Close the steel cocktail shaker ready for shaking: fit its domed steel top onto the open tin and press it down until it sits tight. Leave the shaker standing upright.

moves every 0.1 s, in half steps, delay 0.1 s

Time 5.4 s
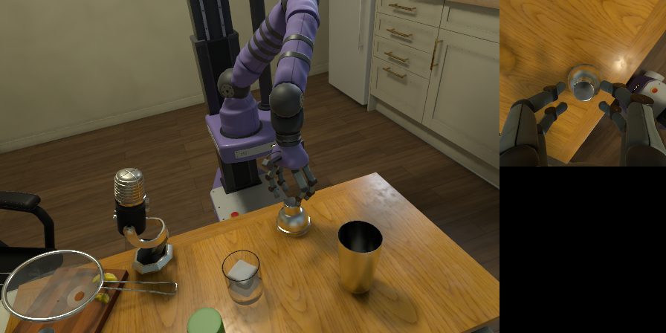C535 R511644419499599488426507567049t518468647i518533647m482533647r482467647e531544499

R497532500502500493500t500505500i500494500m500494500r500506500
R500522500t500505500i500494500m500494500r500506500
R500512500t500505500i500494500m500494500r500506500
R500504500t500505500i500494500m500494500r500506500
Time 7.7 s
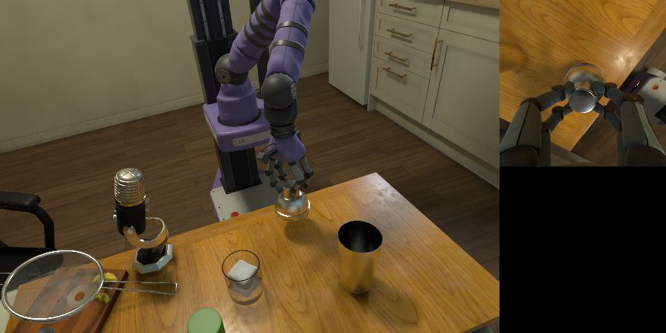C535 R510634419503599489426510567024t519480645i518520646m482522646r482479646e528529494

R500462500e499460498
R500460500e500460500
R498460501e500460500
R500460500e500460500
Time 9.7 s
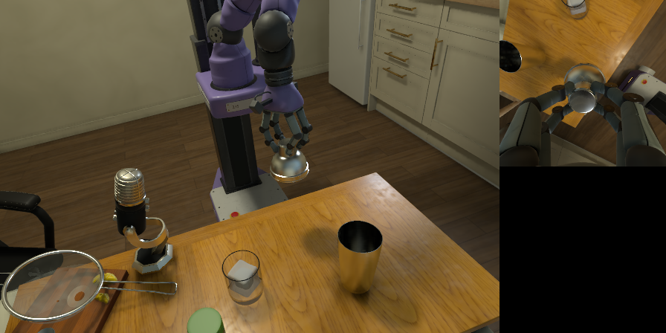C535 R511605418503599489426510567024t519481645i518520646m482522646r482479646e529499494

R531500479492498506500
R547500467490498510500
R562500456487498512500
R574502446484496515500
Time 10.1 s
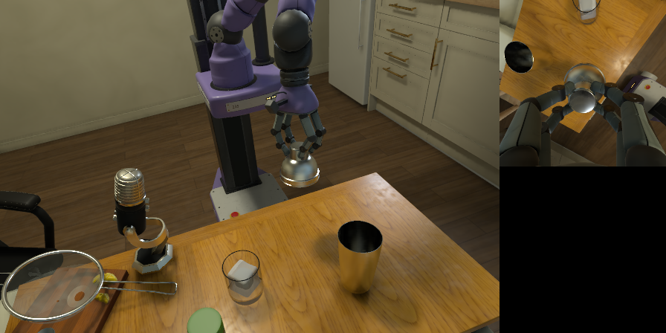C535 R518605412498599484425509565024t519481645i518520646m482522646r482479646e533503495

R582504440481496517500
R586504437481496517500
R584504439482496516500i501461478m501460478r501539478e543572497
R575502443482496516500i501461478m501460478r501539478e532566493
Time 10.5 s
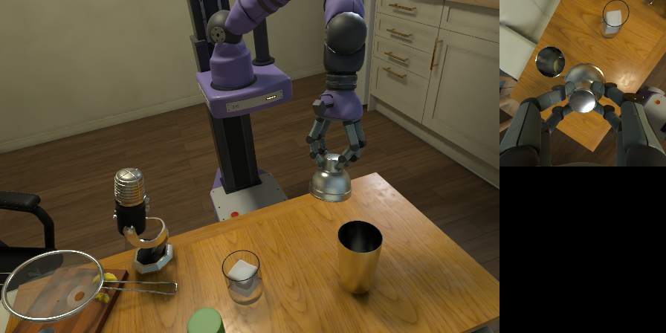C535 R536606398485594471422507562024t519481645i518520646m482522646r482479646e546518496

R565502450484496512500i501461478m501460478r501539478e526562491
R555500460489496508500i501461478m501460479r501538479e518554487
R541500469492498506500i501461478m501460478r501538479e508538484
R526500478i501461478m501460478r501538479e501522484
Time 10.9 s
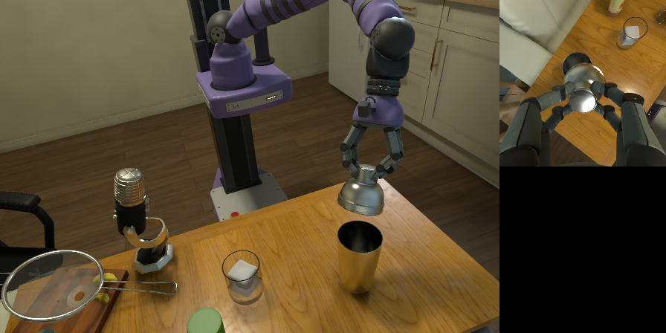C535 R550606387477589461420505559024t519481645i518520646m482522646r482479646e552534492

R516500488i501461478m501460478r501539479
R508498494i501461478m501460478r501539479
Ri501461478m501460478r501539479
Ri502461478m502460478r502538479
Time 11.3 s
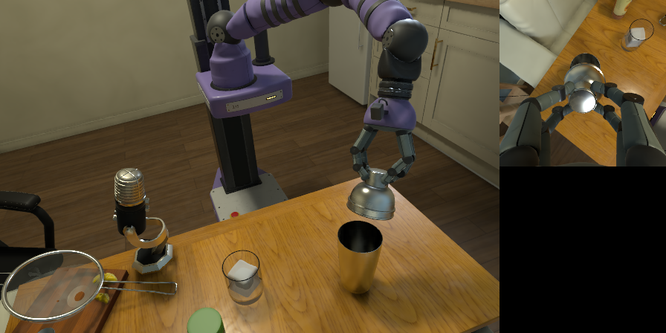C535 R552607385477589460420506559024t519481645i518520646m482522646r482479646e552536490

Ri502461478m502460478r502538479
Ri502461478m502460478r502538479
Ri502461478m502460478r502539479
Ri502461478m502460478r502539479
Ri502461478m502460478r502538479
Ri502461478m502460478r502538479
Ri502461478m502460478r502538479
R498502497502500499500i502461478m502460478r502539479
R492508486506500495500i502461478m502460478r502539479
R483514475513500490500i502461478m502460478r502538479
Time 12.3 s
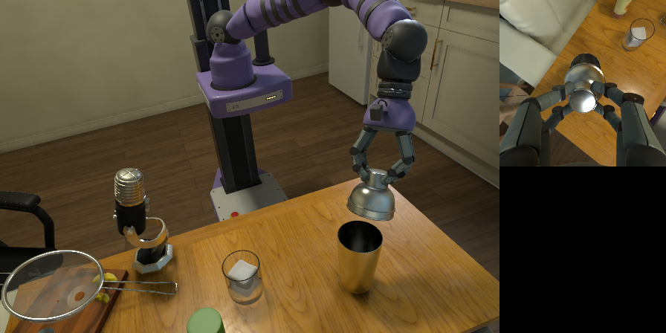C535 R552607384478590461420506559024t519481645i518520646m482522646r482479646e551536490

R475518467516500488500i502461478m502460478r502538479
R471516462518500487500i502461478m502460478r502538479
R472514463516500488500i502461478m502460478r502539479
R473510468512500489500i502461478m502460479r502539479
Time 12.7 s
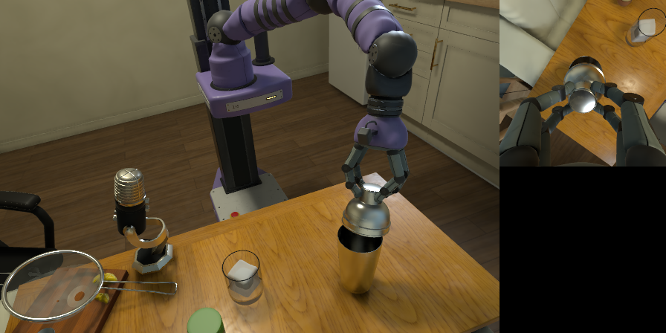C535 R546612376487596474420506560024t519481645i518520646m482522646r482479646e541538474

R483508478507500492500i502461478m502460479r502538479
R488508484i502461478m502460479r502538479
R492504489502500499500i502461478m502460479r502538479
R493502490503500498500i502461478m502460478r502538479
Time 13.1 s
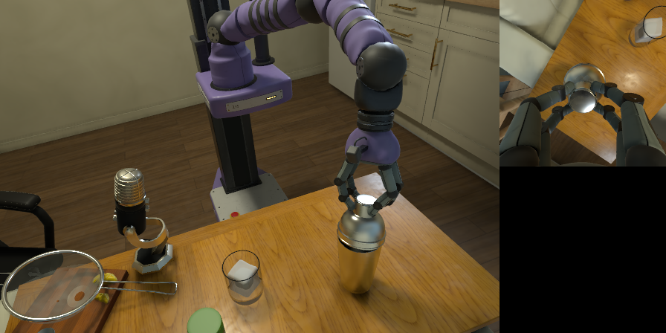C535 R543613372491597477420507560024t519481645i518520646m482522646r482479646e536540468

R493502490506500495500i502461478m502460479r502538479
R493502490510500493500i502461478m502460479r502538479
R493500490511500492500i502461478m502460479r502538479
R493502490511500492500i502461478m502460478r502538479
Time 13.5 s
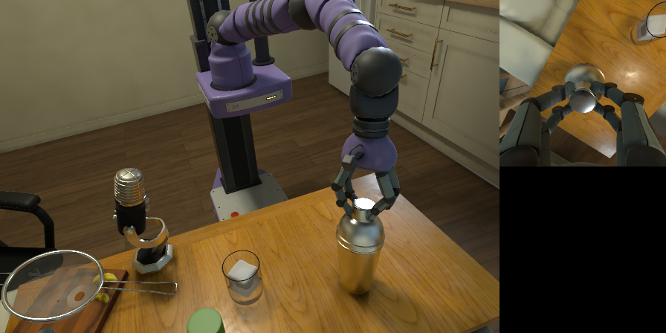C535 R542614371495598483421506561024t519481645i518520646m482522646r482479646e532541464

R492504493511500492500i502461478m502460478r502538479
R492504493508500491500i502461478m502460478r502538479
R496502495507500492500t498525489i502461478m502460478r502538479
R498502497506500495500i502461478m502460478r502538479
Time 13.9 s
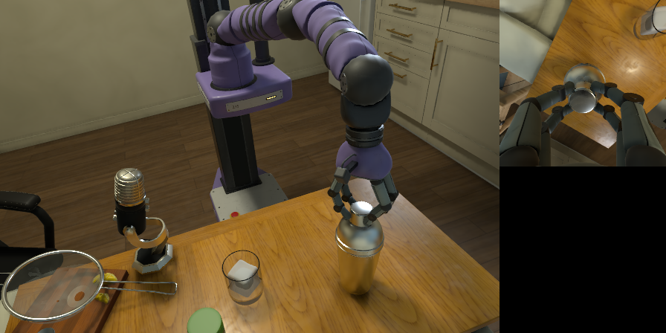C535 R541615369501599490421507561024t519481645i518520646m482522646r482479646e524545457

R497504500505500496500i502461478m502460478r502538479
R500504500i502461478m502460478r502538479
Rt499525488i502461478m502460478r502538479
Ri502461478m502460478r502538479
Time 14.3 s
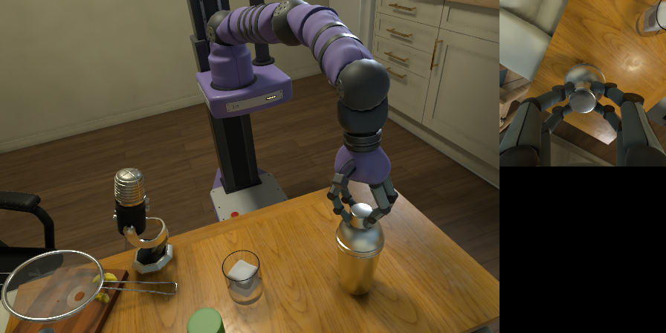C535 R540616369503600493421507561024t519480645i518520646m482522646r482479646e521547455

Ri502461478m502460478r502538479
Ri502461478m502460478r503538479
Ri502461478m503460478r503538479
Ri503461477m503460478r503538479
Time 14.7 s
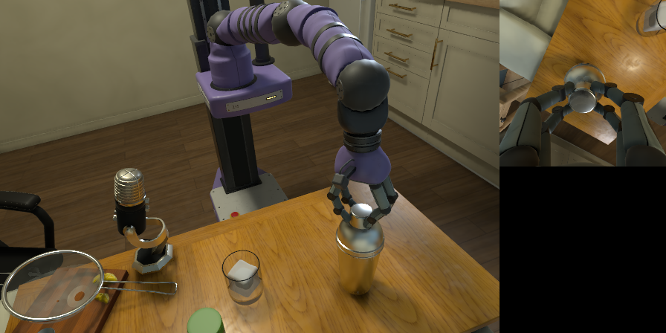C535 R540616369503600493421507561024t519481645i518520646m482522646r482479646e521547455

R498502501i503461477m503460478r503538479
R498506501i503461478m503460478r503538479
R500510500i503462478m503460478r503538479
R500514500i503462478m503460478r503538479
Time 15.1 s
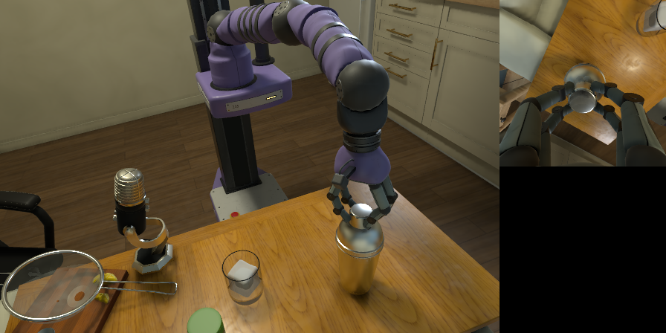C535 R540616369503600493421507561024t519480645i518520646m482522646r482479646e521547455

R500520500i503462478m503461479r503539479
R500524500i503462478m503461479r503538479
R500528500t499526487i500462479
R500532500
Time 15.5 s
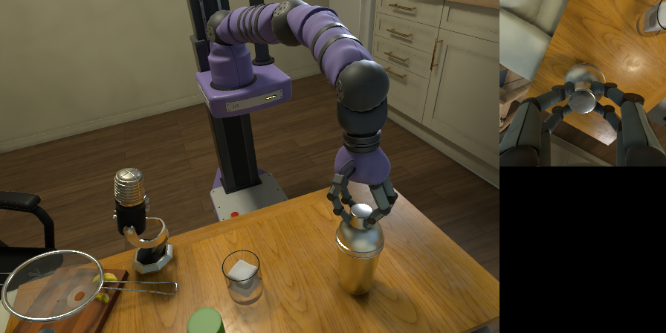C535 R540617369503600492421507561023t519481645i518520645m482522646r482479646e521547455

R500532500503500500500
hold
hold
R500524500
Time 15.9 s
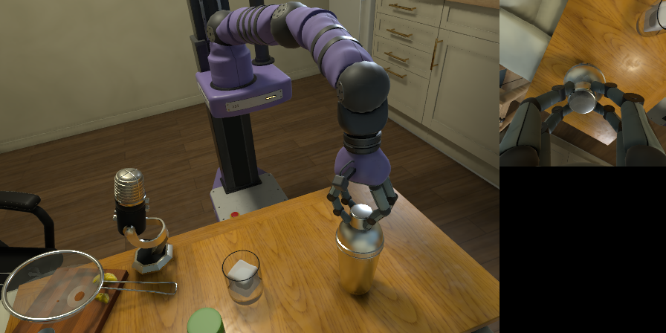C535 R540617369503600493421507561023t519481645i518520645m482521645r482479646e520548454

R500516500
R500508500
R501502502
R501498502
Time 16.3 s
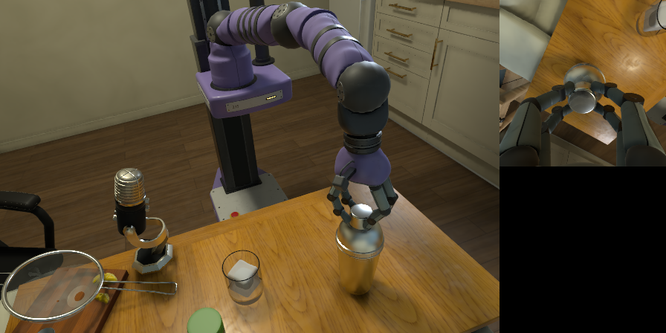C535 R540617369503600493421506561023t519481645i518520646m482522646r482479646e520548454

R500496500
hold
hold
hold
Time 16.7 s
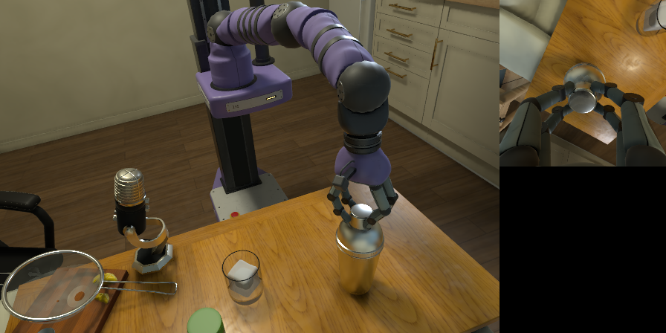C535 R540617369503600494421506561023t519481645i518520646m482522646r482479646e520548454

R500498500t499513495i500479492m500478492r500521492
R500500500t500500499i500499500m500499500r500501500
Rt500499500i500501500m500501500r500499500
Rt500499500i500501500m500501500r500499500
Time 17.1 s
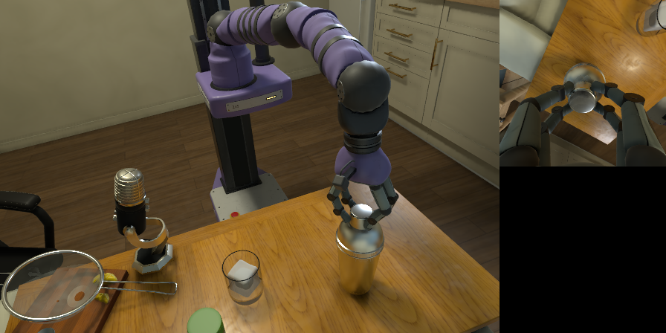C535 R540616369503600493421507561027t520479645i518522646m482523646r482477646e520548454

R498500501t500499500i500501500m500501500r500499500
R498498501t500498500i500502500m500502500r500498500
R501492502t499490500i500510500m500509500r500491500
R501482502t499482501i500518500m500517500r500484500
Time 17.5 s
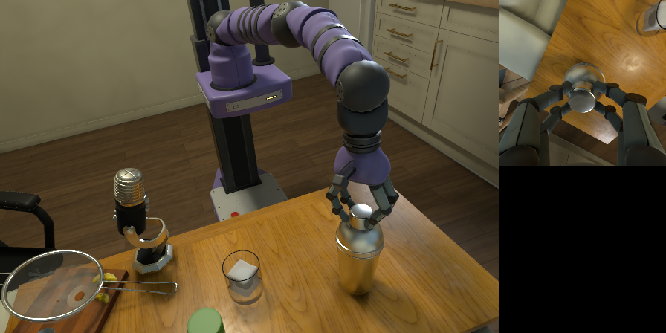C535 R540616369503600494421507561034t520475646i518525646m482526646r482474646e521547454

R500466503493500498500t499478500i500521500m500519500r500480500
R498454507489500496500t499483500i500517500m500517500r500482500
R491444522485500494500t500491500m500510500r500489500
R484442532481500492500r500495500
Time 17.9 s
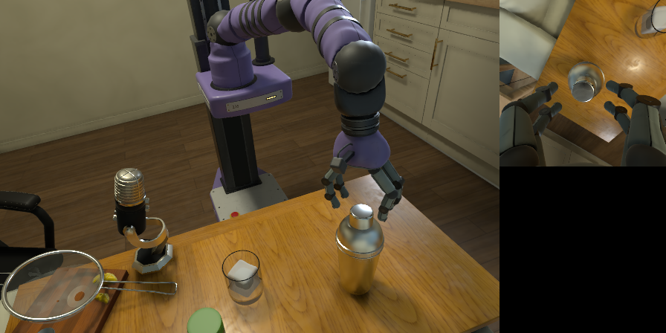C535 R540607371506599486422514560077t518453646i518546647m482546647r482454647e527535462

R481448547477500490500e545406589
R475462559476500491500e535408596
R470474566477500493500
R470482563480502493500
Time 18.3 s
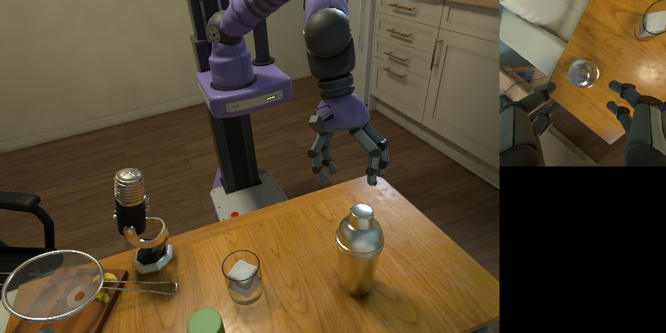C535 R535597382514594468423531556079t519452646i518547646m482547647r482452647e534514482

R474490552485502494500
R483492538489500496500
R490496523493500498500
R496500511
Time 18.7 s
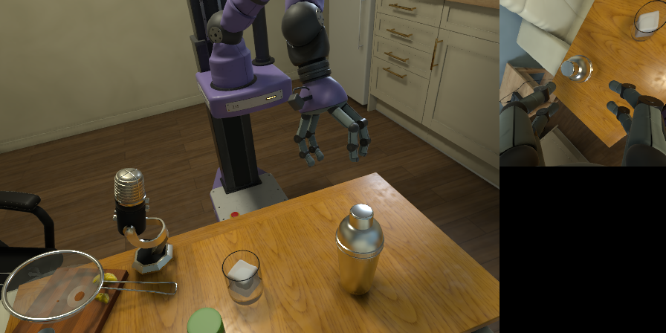C535 R532595391517590459425539553079t519452646i518547646m482547647r482452647e532504491

hold
hold
hold
hold
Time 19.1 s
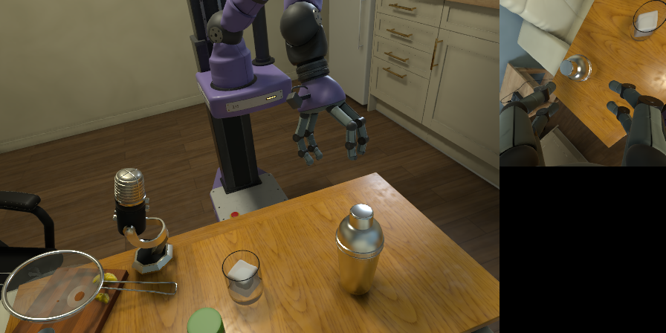C535 R532595391517590459425539553079t519452646i518547646m482547647r482452647e532504492

hold
hold
hold
hold
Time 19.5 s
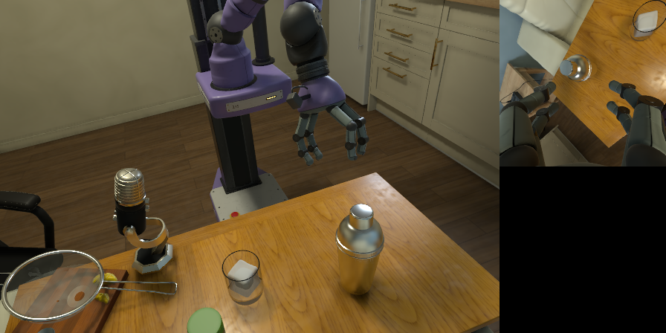C535 R532595391517590459425539553079t519452646i518547646m482547647r482452647e532504491

hold
hold
hold
hold
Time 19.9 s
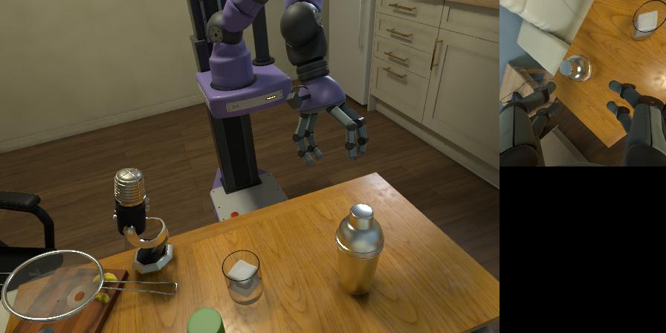C535 R532595391517590459425539553079t519452646i518547646m482547647r482452647e532504491

hold
hold
hold
hold
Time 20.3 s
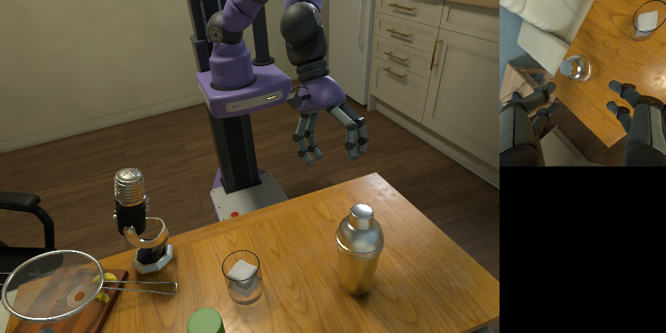C535 R532595391517590459425539553079t519452646i518547646m482547647r482452647e532504491

done
